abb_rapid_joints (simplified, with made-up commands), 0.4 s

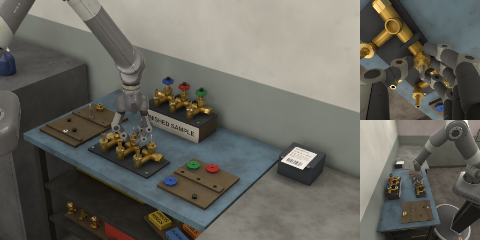R joints -46 40 -34 115 28 41 -24, 521 147 71, 1 0 -100, 100 -1 1, 26, tips 0 -22 175, 30 14 176, 0 27 179, -30 11 176. Torso joints 809. Base. Camera 324 -1283 917, 22 85 -48, 97 -24 2
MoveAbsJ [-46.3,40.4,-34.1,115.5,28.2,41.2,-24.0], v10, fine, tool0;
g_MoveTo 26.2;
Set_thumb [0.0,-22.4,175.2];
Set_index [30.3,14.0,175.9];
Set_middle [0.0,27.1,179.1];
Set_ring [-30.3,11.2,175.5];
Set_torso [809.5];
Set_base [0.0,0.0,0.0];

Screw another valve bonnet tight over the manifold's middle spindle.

MoveAbsJ [-55.7,46.1,-46.1,114.8,38.4,48.7,12.2], v150, fine, tool0;
g_MoveTo 11.2;
Set_thumb [0.0,-9.4,170.1];
Set_index [30.3,13.9,176.0];
Set_middle [0.0,11.2,175.0];
Set_ring [-30.3,11.1,175.5];
Set_base [-0.1,0.0,0.0];
